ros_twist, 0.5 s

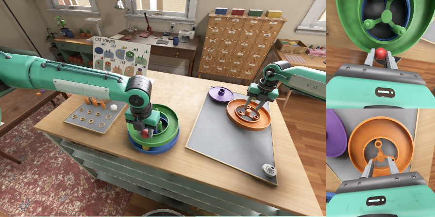R 628 -462 71, 1 1 -100, -44 -90 -2, 42. L 435 68 117, 0 0 -100, -30 -95 0, 34. Base. Camera 137 -2 560, 70 0 -71, 0 -100 0

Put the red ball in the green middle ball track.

right_twist: {linear: {x: 0.000, y: 0.000, z: 0.000}, angular: {x: 0.00, y: 0.00, z: 0.00}}
right_gripper: {position: 0.042}
left_twist: {linear: {x: -0.003, y: 0.003, z: -0.009}, angular: {x: 0.00, y: 0.00, z: 0.00}}
left_gripper: {position: 0.028}
cmd_vel: {linear: {x: 0.000, y: 0.000}, angular: {z: 0.000}}
